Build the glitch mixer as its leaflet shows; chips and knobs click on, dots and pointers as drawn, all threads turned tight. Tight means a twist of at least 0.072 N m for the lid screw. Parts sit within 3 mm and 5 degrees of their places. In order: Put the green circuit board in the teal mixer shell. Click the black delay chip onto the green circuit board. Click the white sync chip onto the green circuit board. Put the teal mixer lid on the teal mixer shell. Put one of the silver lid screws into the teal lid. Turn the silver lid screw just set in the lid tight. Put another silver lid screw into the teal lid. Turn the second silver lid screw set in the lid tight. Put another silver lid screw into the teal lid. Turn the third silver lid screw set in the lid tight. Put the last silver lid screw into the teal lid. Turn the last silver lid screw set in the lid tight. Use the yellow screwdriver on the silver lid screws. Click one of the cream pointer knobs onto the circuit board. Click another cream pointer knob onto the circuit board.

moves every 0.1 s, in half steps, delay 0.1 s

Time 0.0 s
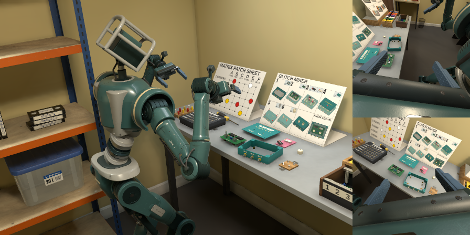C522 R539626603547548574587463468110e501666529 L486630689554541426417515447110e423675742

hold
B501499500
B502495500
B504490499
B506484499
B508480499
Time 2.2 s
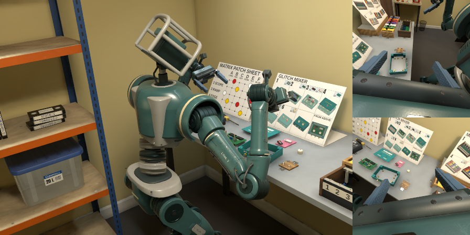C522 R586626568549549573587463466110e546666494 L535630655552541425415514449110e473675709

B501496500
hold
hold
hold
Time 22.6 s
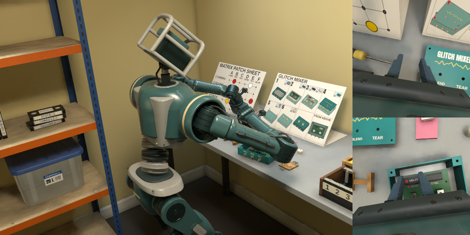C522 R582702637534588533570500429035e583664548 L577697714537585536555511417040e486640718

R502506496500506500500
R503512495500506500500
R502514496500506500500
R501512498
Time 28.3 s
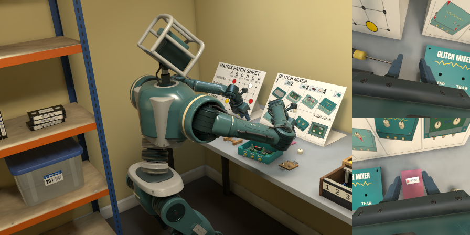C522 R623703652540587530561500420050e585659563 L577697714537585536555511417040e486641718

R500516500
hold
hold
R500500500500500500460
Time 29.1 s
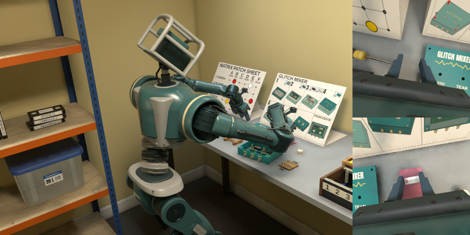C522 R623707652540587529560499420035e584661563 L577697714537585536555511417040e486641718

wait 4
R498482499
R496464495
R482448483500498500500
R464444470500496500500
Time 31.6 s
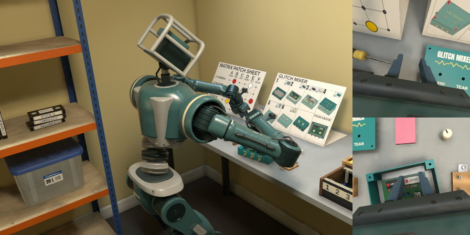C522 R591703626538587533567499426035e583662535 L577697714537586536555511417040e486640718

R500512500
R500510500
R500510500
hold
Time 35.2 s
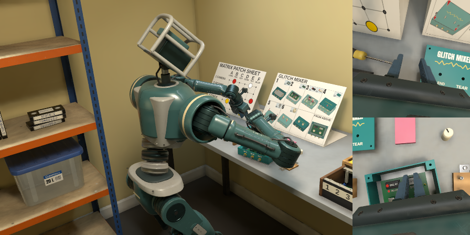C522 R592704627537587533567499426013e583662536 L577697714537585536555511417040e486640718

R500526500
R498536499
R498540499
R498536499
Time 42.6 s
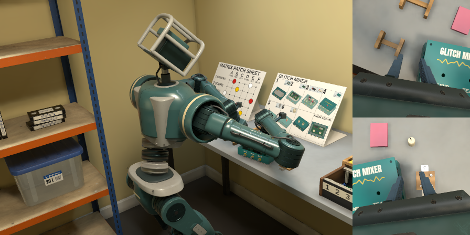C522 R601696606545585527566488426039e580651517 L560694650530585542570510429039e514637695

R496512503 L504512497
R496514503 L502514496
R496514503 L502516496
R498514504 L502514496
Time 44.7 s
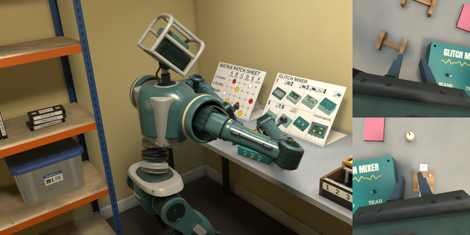C522 R602701604543586526571485431025e579652515 L557696654533585541567509427040e510638700

R498504490474474520500 L460464580491526500500
R499508486474474523500 L460472588491528500500
R499508484476474524500 L462474589491526500500
R499508484478474525500e509498514 L462476584493526501500e363478550
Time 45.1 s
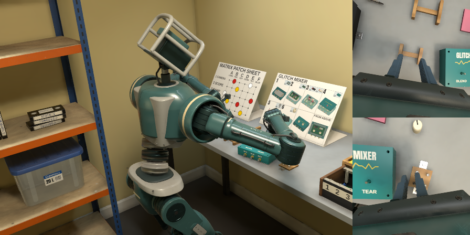C522 R602701602525595516585486450019e581650519 L548689670539587529553504415040e487631718

R500508487479474523500e512496524 L470482566496520500500e390482528
R499506488482472522500 L482488543496512500500
R500506491487472516500 L493494521497506501500
R501506494493474510500 L498498508500502500500
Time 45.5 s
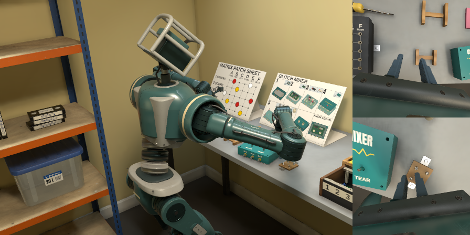C522 R601703599505600504595497470019e584649524 L542684685543588518539500408040e464628725

R499504497496484503500
hold
R500500500500500500500
hold
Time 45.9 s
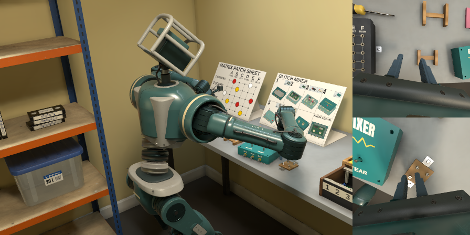C522 R601703598500600500598500483019e584649525 L542684686543588518538500408040e462628725

hold
R497504496
R494510494
R492516494
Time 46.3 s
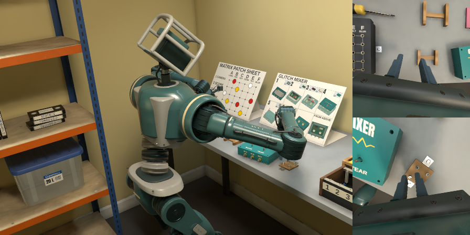C522 R601704598500600500598500482019e584649525 L542684686543588518538500408040e462628726

R494520494
R497516496
R498510499
hold
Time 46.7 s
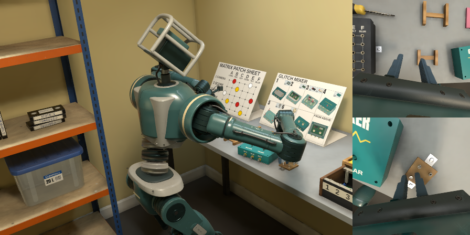C522 R600707597500600500598500482019e583650524 L542684686543588518538500408040e462628725

hold
R500500500500500500481
hold
hold
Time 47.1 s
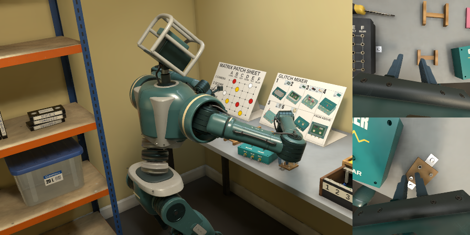C522 R600708597500600500598500482016e583650524 L542684686543588518538500408040e462628726

hold
hold
hold
R500490500
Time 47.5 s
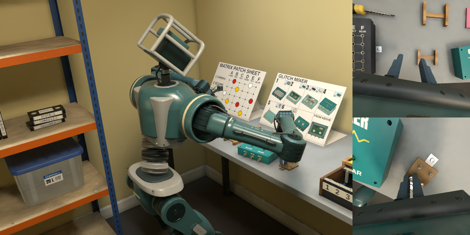C522 R600708597500600500598500482008e583650524 L542684686543588518538500408040e462628726

R500478500500494500500
R497468505500458500500
R494462515500418500500
R487452534501402498500
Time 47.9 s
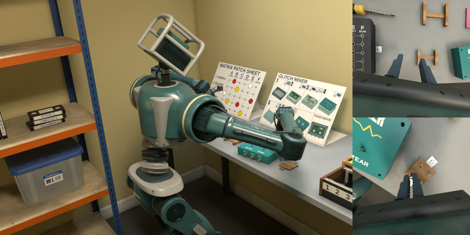C522 R599703598500600500600500505008e584649524 L542684686543588518538500408040e462628726

R477446551501400498500
R469460572499398497500
R461482586501398498500
R458494596501400498500
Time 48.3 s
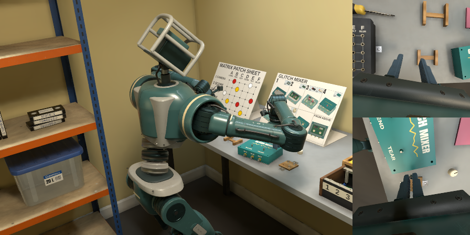C522 R594693611500600500568500574008e588646535 L542684686543588518538500408040e462628725

R457500597501400498500
R457500597503400499500
R457502595503400499500
R459506591503400499500
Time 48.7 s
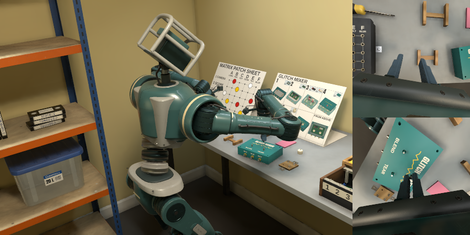C522 R585693633500600500497500600008e590646556 L542684686543588518538500408040e462628725

R463512582501398498500
R475514557503398499500
R485516533503406499500
R495512513503442499500
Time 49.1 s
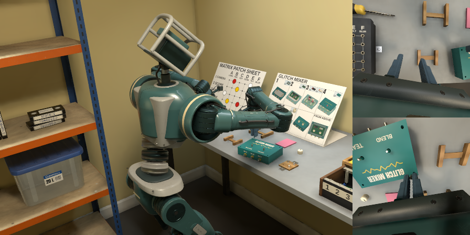C522 R579696648500600499428500569008e587645574 L542684686543588518538500408040e462628725

hold
R501500498500498500500
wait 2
R498502499
R497504501
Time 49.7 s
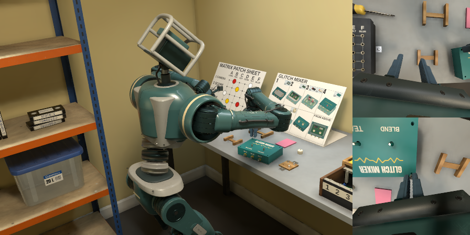C522 R578697649500600500417500556008e586645575 L542684686543588518538500408040e462628726

R497508501
R497510501
R498512499
R498514499
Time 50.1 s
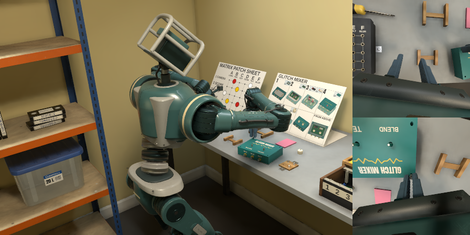C522 R578697649500600500417500556008e586645576 L542684686543588518538500408040e462628726

hold
hold
R498510499
R498506499
R498502499
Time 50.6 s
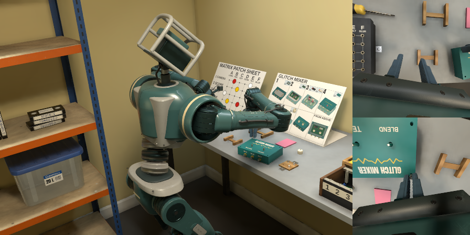C522 R578697649500600500417500556008e586645576 L542684686543588518538500408040e462628726

R498500499
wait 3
R500502500
R500506500
R500508500
R500510500
R500512500
hold
hold
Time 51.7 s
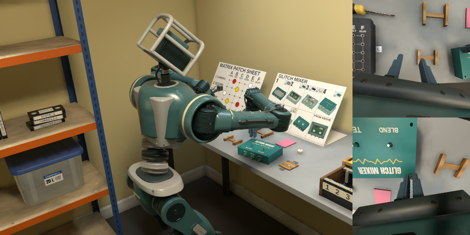C522 R578697649500600500417500556008e586645575 L542684686543588518538500408040e462628726

R500508500
R500504500
R500500500
R500498500
R500496500
hold
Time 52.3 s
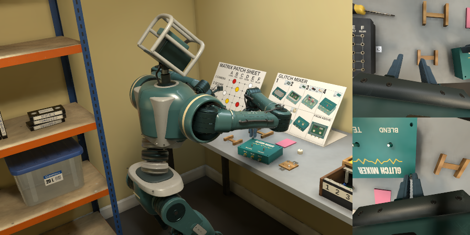C522 R578697649500600500417500556008e586645576 L542684686543588518538500408040e462628726

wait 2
R500502500
R500504500
R500508500
R498510499
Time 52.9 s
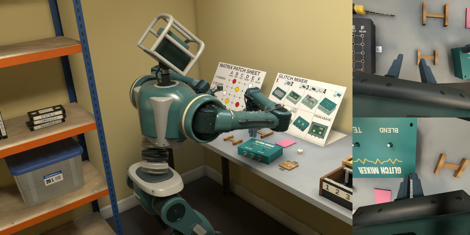C522 R578697649500600500417500556008e586645576 L542684686543588518538500408040e462628725

R498510499
R498512499
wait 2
R498508499
R498504499
R498500499
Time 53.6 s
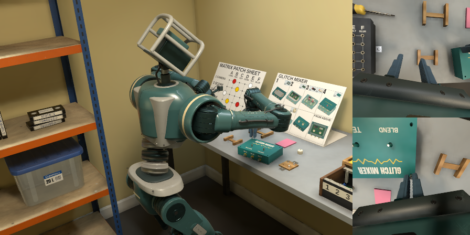C522 R578697649500600500417500557008e586645575 L542684686543588518538500408040e462628726

R500498500
R500496500
hold
hold
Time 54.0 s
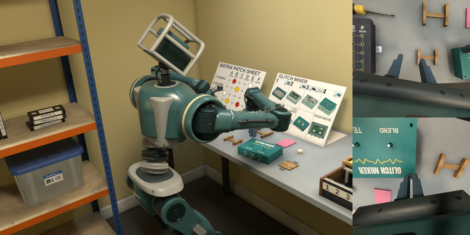C522 R578697649500600500417500556008e586645576 L542684686543588518538500408040e462628725

hold
R500502500
R501504498
R501506498
R498506499
R498506499
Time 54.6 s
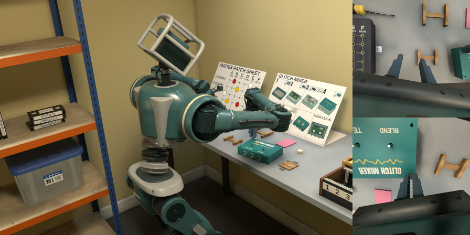C522 R578698649500600500417500556008e586645575 L542684686543588518538500408040e462628726

R500506500
hold
hold
hold
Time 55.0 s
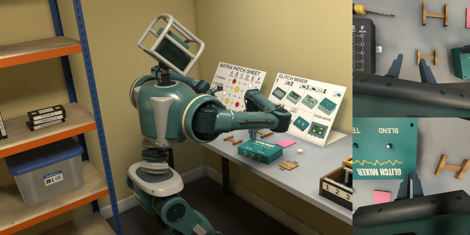C522 R578699649500600500417500556008e586646575 L542684686543588518538500408040e462628725

R500502500
R500506500
R500508500
R502508501
hold
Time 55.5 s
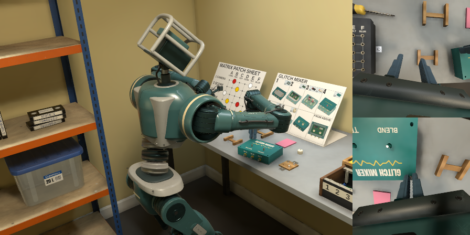C522 R578700649500600500417500556008e586646575 L542684686543588518538500408040e462628726

hold
hold
R500506500500550500500
R500506500500600500500
R500506500499616502500
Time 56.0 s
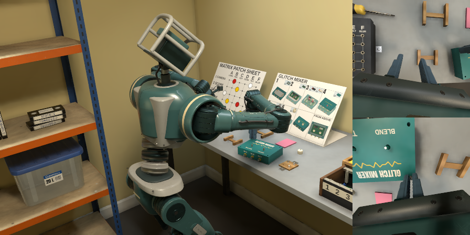C522 R578700649500600500427500568008e586647575 L542684686543588518538500408040e462628726

R500506500499616502500
R502504501498616504500
R502504501498618504500
R502504501499618502500
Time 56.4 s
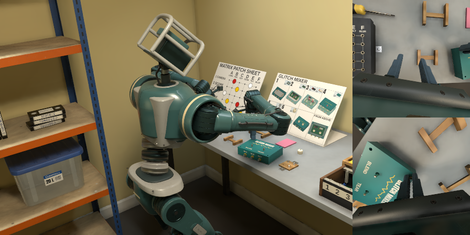C522 R578700649500600500506500600008e585649575 L542684686543588518538500408040e462628726

R501504498499618502500
R501504498498618504500
R501504498496618503500e492524502
R503504499496618503500
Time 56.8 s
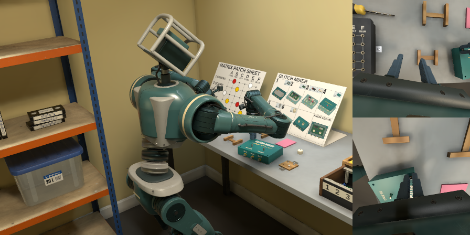C522 R578700649500600500581500558008e585652575 L542684686543588518538500408040e462628726

R502502501496618503500
R503502499497620501500
R503502499499620502500
R501502498499618502500
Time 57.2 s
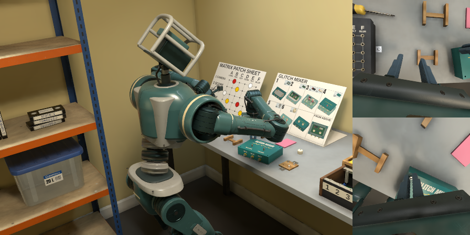C522 R578700649500600499596500472008e583656576 L542684686543588518538500408040e462628725

R500502500498618504500
R500502500498616504500e497506501
R500502500496616503500
R500500500496616503500e500498500
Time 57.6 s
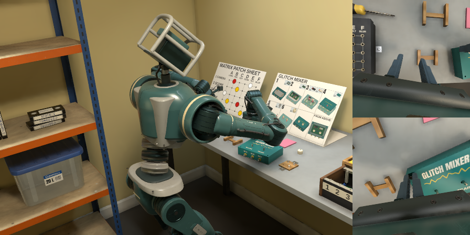C522 R578700649500600500538500408008e582659576 L542684686543588518538500408040e462628725

R500500500498616504500
R500500500499616502500
R500500500497616501500
R500500500498618504500
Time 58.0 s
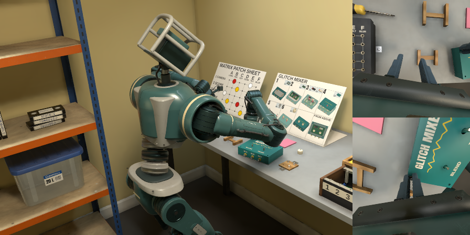C522 R578700649500600501452500412008e581661576 L542684686543588518538500408040e462628726

R500500500498602504510
R500500500499518502507
R500500500501430498500
R500500500501390498500
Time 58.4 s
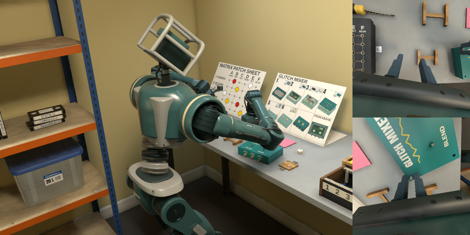C522 R577700649500600500412500452015e579664576 L542684686543588518538500408040e462628725

R500500500501382498500
R500500500503382499500
R501500498503384499500
R500500500502384496500
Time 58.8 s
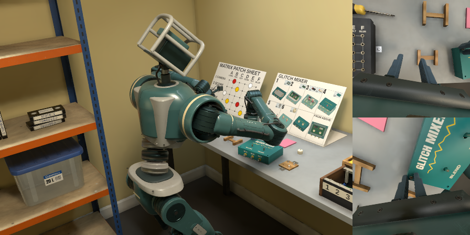C522 R578700649499600500480500402015e582659576 L542684686543588518538500408040e462628726

R498500499502384496500
R498500499501384498500
R500500500503384499500
R502500501503382499500
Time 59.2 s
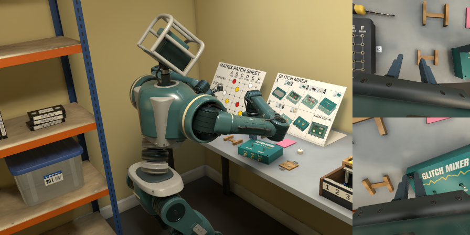C522 R577700649500600499563500422015e584654575 L542684686543588518538500408040e462628726

R500500500501382498500
R500500500502384496500
R498500499503384499500
R500498500503384499500
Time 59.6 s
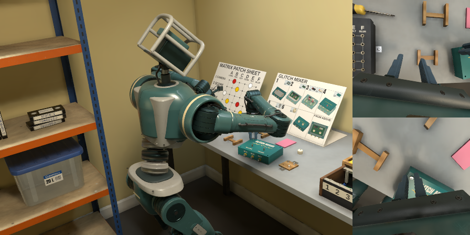C522 R578700649500600499600500501015e585650575 L542684686543588518538500408040e462628726

R500500500501382498500
R500500500501384498500
R500500500503384499500
R500500500503382499500
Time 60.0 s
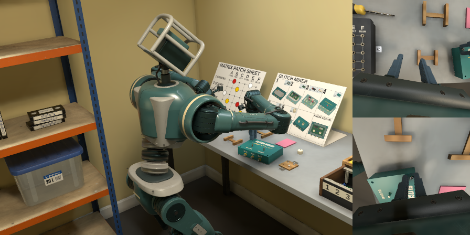C522 R578700649500600499562500578015e586647575 L542684686543588518538500408040e462628726

R500500500504384497500
R500500500501384498500
R500500500501384498500
R499500502503382499500
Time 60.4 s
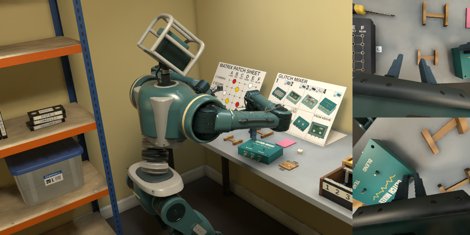C522 R578700649500600500478500597015e587644575 L542684686543588518538500408040e462628726

R500500500501382498500
R500500500501384498500
R500500500503400499485
R500500500501482498500
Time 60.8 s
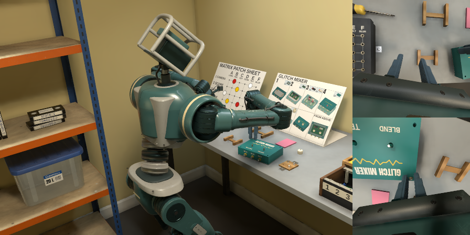C522 R578700649500600500410500543015e587642575 L542684686543588518538500408040e462628725

R500500500498572499500
R498500499499610502500
R500500500498616504500
R500500500498618504500e496516503
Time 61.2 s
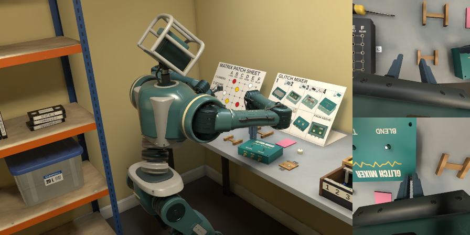C522 R578700649501600500426500567008e587643575 L542684686543588518538500408040e462628726

R500500500499616502500
R500500500499616502500
R500500500498616504500
R500500500496616503500
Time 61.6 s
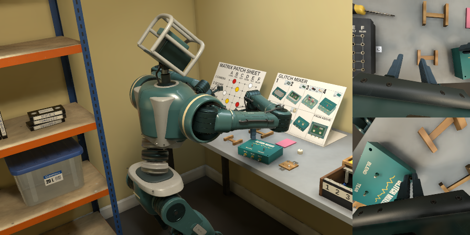C522 R578700649500600500507500600008e586646575 L542684686543588518538500408040e462628725

R500500500497618501500
R501500498497616501500
R501500498499616502500
R500500500499616502500
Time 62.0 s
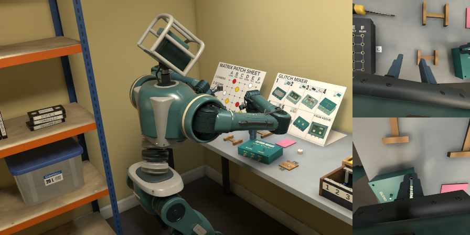C522 R578700649500600500582500557008e586648575 L542684686543588518538500408040e462628725

R500500500498618504500
R500498500498618504500
R500498500498616504500e493522501
R500498500499616502500
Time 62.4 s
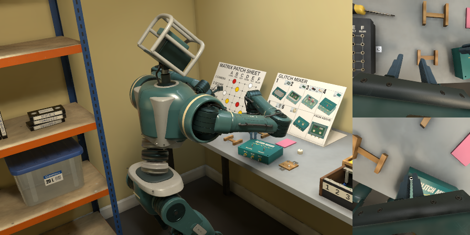C522 R578700649500600500596500471008e585651575 L542684686543588518538500408040e462628726

R500498500497616501500
R500498500498616504500
R500498500498616504500
R499498502499616502500
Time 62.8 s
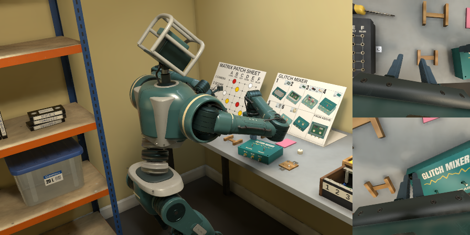C522 R578700649500600500538500408008e583656575 L542684686543588518538500408040e462628726

R499498502497616501500
R500498500498618504500
R500498500498618504500
R500498500498616504500
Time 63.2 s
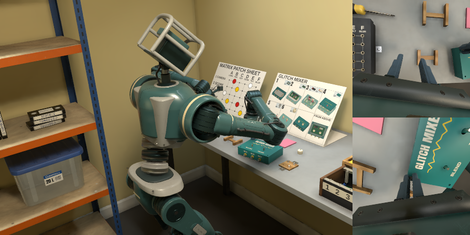C522 R578700649500600500452500412008e582660575 L542684686543588518538500408040e462628726

R500498500499608502500
R500498500499568502500
R500498500499524502500
R500498500
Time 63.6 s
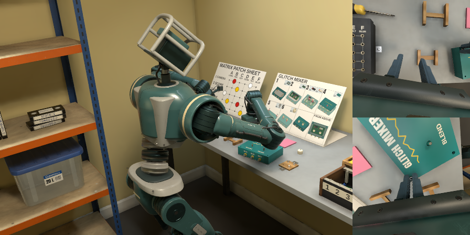C522 R578700649500600501406500467008e580664576 L542684686543588518538500408040e462628726

hold
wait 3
R498496499
hold
hold
